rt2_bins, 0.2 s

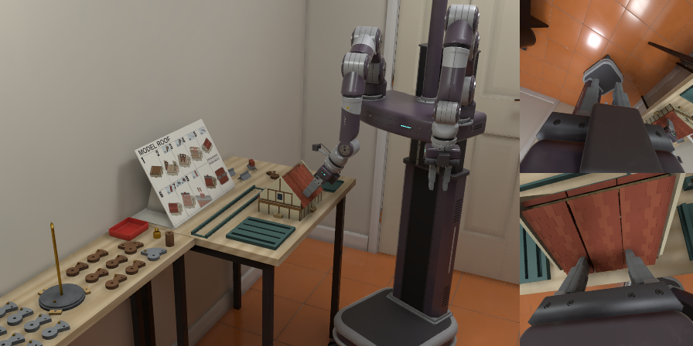R 372 -151 85, 25 -52 -81, -91 -42 -1, 67. L 331 346 258, -3 -2 -100, 68 -73 -1, 28. Base. Camera 1748 1300 948, -57 -73 -37, -79 62 0

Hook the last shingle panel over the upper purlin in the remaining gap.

0 127 128 128 129 127 129 60 128 128 128 128 128 128 178 128 128 128
